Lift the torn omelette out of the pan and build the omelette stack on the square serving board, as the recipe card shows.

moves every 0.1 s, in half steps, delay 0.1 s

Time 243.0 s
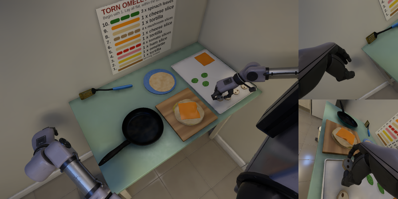C555 R598708390501600495400501498023t515520609i523573609m505544572r489541564l473538558e679619355 L400682320481595526545532416032t515477625i523430625m505430626r487430622l467429609e486652245

R399486482503518501500
R396492481504520500500
R394498480504520500500
R396502481503518501500
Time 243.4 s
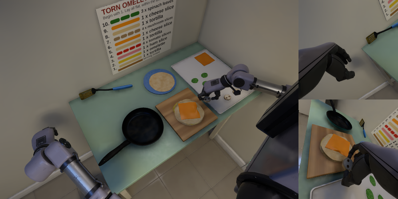C555 R577705386500600497401501511023t515520609i523573609m505544572r489541564l473538558e663647336 L400682320481595526545532416032t515477625i523430625m505430626r487430622l467429609e486652245

R399502482502518499500
R401504481504518498500
R417516483504514498500
R443528488502510499500
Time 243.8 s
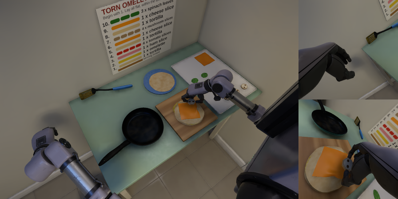C555 R556705383500600498403500525023t515520609i523573609m505544572r489541564l473538558e630664318 L400682320481595526545532416032t515477625i523430625m505430626r487430622l467429609e486652245

R472534495
R493530499503502501500
R503518501
hold
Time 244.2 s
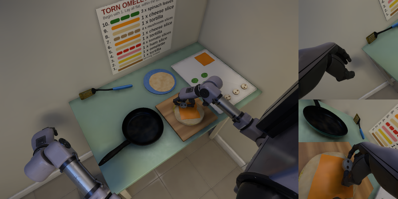C555 R548712381500600499404500529023t515520609i523573609m505544572r489541564l473538558e619666312 L400682320481595526545532416032t515477625i523430625m505430626r487430622l467429609e486652245

R500500500
hold
hold
Rt500499500i500501500m500500501l500500501
Rt500497501i500503501m500500502r500500501
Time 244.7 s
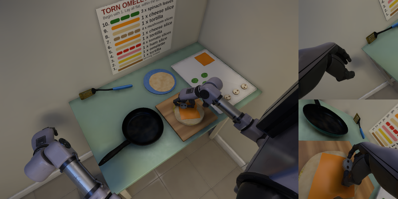C555 R548712381500600500404500529023t515520609i523573609m505544572r489541564l473537558e619666311 L400682320481595526545532416032t515477625i523430625m505430626r487430622l467429609e486652245

Rt500495501i500505501m500500502r500499502l500500502
Ri500504501
Rr500500501
hold
hold
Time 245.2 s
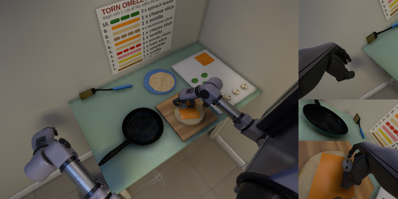C555 R548712381500600500404500529031t515515610i524578611m505544574r489540566l473537560e619666311 L400682320481595526545532416032t515477625i523430625m505430626r487430622l467429609e486652245

R503476503500498500500
R515454509500496500500
R542452528497490499500
R570468542497484499500
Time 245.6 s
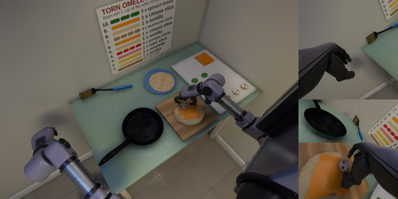C555 R550706382500600500404500528031t515515610i524578611m505544574r489540566l473537560e621666313 L399682320481595526545532416032t515477625i523430625m505430626r487430622l467429609e486652245

R586480555497482499500i500499500
R591490555496482500500
R593494554496480502500
R594498551496480502500
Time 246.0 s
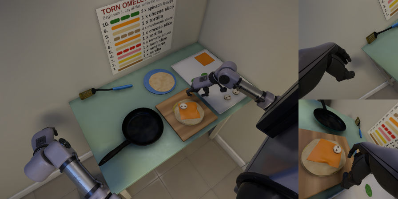C555 R568702393501600498401501514031t515515610i524578611m505544574r489540566l473537560e647657335 L400682320481595526545532416032t515477625i523430625m505430626r487430622l467429609e486652245

R596502542496484502500
R601504533496486500500
R604508521497488499500
R602514511498490501500
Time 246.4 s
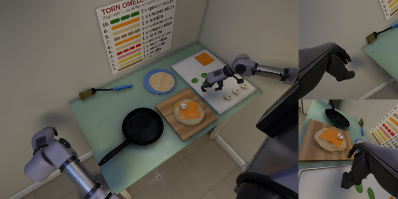C555 R589703401501600496400501502031t515515610i524577611m505544574r489540566l473537560e670632354 L400682320482595526545532416032t515477625i523430625m505430626r487430622l467429609e486652245

R603518497498492501500
R602520489498494501500
R594520486498496501500
R583518486497498499500
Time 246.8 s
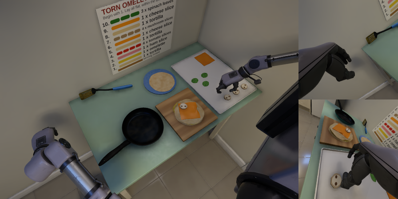C555 R611707400501600495400501496031t515515610i524577611m505544574r489540566l473537560e678602369 L400682320482595526545532416032t515477625i523430625m505430626r487430622l467429609e486652245

R569514488499498498500
R553508491
R534504494498498501500
R518502497
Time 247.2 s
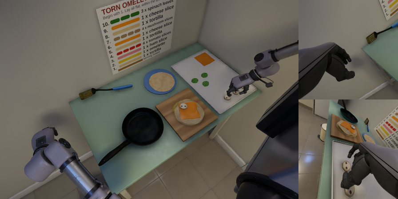C555 R625710398501600496400501495031t515515610i524577611m505544574r489540566l473537560e673590378 L400682320481595526545532416032t515477625i523430625m505430626r487430622l467429609e486652245

R507502497
hold
hold
hold
R491510504
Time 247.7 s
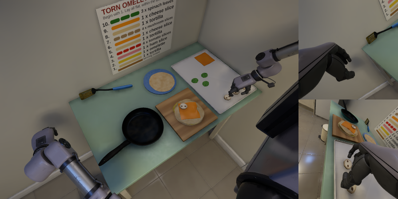C555 R626710398501600495400501495031t515515610i524577611m505544574r489540566l473537560e673590378 L400682320481595526545532416032t515477625i523430625m505430626r487430622l467429609e486652245

R478520509
R470530511
R467538514
R472540512
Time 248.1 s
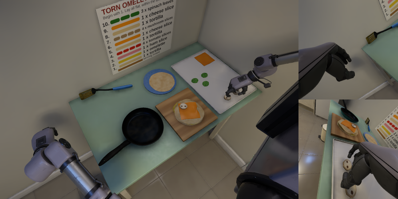C555 R623714400501600494400501494031t515515610i524577611m505544574r489540566l473537560e679603368 L400682320481595526545532416032t515477625i523430625m505430626r487430622l467429609e486652245

R483532505
R493524503
R498518501
R499512498
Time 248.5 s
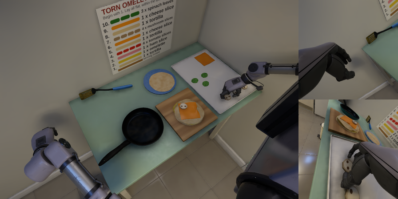C555 R619721401501600494400501494031t515515610i524577611m505544574r489540566l473537560e677620358 L400682320481595526545532416032t515477625i523430625m505430626r487430622l467429609e486652245

hold
Ri500501500
Rt500500499
hold
R500502500t500503499i500497500
R500504500t500505500i499495500
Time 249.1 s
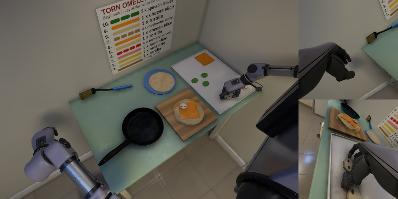C555 R618722401501600495400501495031t515515609i524577610m505544574r489540566l473537560e677622357 L400682320481595526545532416032t515477625i523430625m505430626r487430622l467429609e486652245

Rt500505500
Rt500505500i499495500
Rt500502500i500499500m500500499r500500499l500500499
R502502499t500502500i500499500m500500497r500500497l500500498
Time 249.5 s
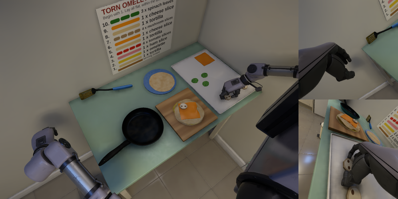C555 R618722401501600495400501495024t515520608i523573609m505544574r489540566l473537560e677622357 L400682320481595526545532416032t515477625i523430625m505430626r487430622l467429609e486652245

Ri500499500l500500497
Rt500502500m500500497r500500497
Ri500498500r500501498l500501498
hold
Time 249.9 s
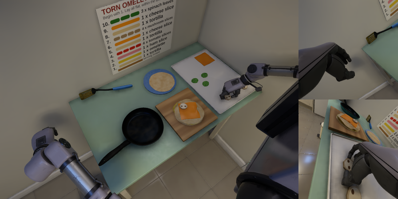C555 R618722401501600495400501495023t515521608i523573609m505544570r489541562l473538556e677622357 L400682320481595526545532416032t515477625i523430625m505430626r487430622l467429609e486652245

hold
R502500499
R502498499
R500496500i500499500
R500492500l500500501
R500486500m500500501r500499501
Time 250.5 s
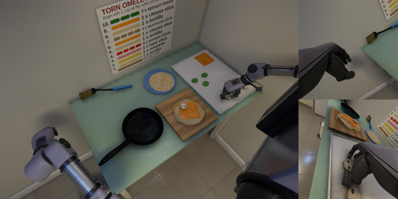C555 R619722401501600495400501495022t515521608i523573609m505544570r489541562l473538556e677621357 L400682320481595526545532416032t515477625i523430625m505430626r487430622l467429609e486652245

R500478500
R501464502
R500452500m500500501r500500501
R500452500t500501500l500499501
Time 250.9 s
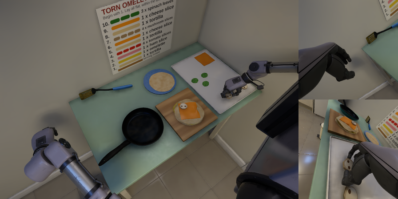C555 R619717401501600495400501495022t515521608i523573609m505544571r489540563l473538557e679614361 L400682320481595526545532416032t515477625i523430625m505430626r487430622l467429609e486652245

R500462500
R499478498
hold
hold
